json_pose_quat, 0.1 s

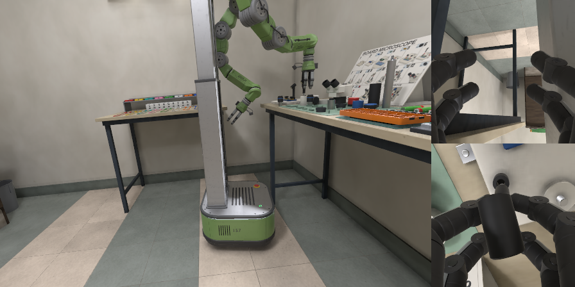R 474 136 918, -1 0 -100, 12 99 0, 9, tips 18 -13 146, 18 12 146, -18 5 145, -18 -5 145. L -11 205 731, -67 8 -74, -11 -99 0, 50, tips 18 33 147, 18 -33 147, -18 -33 147, -18 33 147. Base. Camera 47 -1208 943, -13 96 -26, 99 11 -8
{"right": {"position": [0.474, 0.136, 0.918], "rotation": [0.004, -0.059, -0.998, 0.001], "gripper": 0.009, "thumb": [0.018, -0.013, 0.146], "index": [0.018, 0.012, 0.146], "middle": [-0.018, 0.005, 0.145], "ring": [-0.018, -0.005, 0.145]}, "left": {"position": [-0.011, 0.205, 0.731], "rotation": [0.021, -0.931, 0.050, 0.360], "gripper": 0.050, "thumb": [0.018, 0.033, 0.147], "index": [0.018, -0.033, 0.147], "middle": [-0.018, -0.033, 0.147], "ring": [-0.018, 0.033, 0.147]}, "base": [0.000, 0.000, 0.000]}

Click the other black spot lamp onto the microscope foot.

{"right": {"position": [0.473, 0.136, 0.912], "rotation": [0.005, -0.059, -0.998, -0.003], "gripper": 0.000, "thumb": [0.018, 0.009, 0.133], "index": [0.018, -0.021, 0.127], "middle": [-0.018, -0.025, 0.125], "ring": [-0.018, 0.025, 0.125]}}
